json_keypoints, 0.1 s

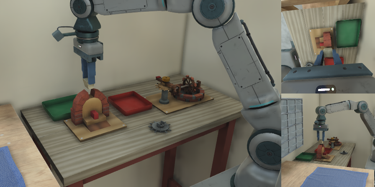R 512 326 155, 0 0 -100, 100 6 0, 29. Camera -276 634 497, 76 -49 -42, -52 -85 4
{"arm": {"points": [512.1, 326.5, 275.3, 487.8, 324.8, 155.3, 536.4, 327.6, 155.3]}}

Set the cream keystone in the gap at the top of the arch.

{"arm": {"points": [512.0, 326.0, 272.3, 492.7, 324.6, 152.3, 531.4, 326.8, 152.3]}}
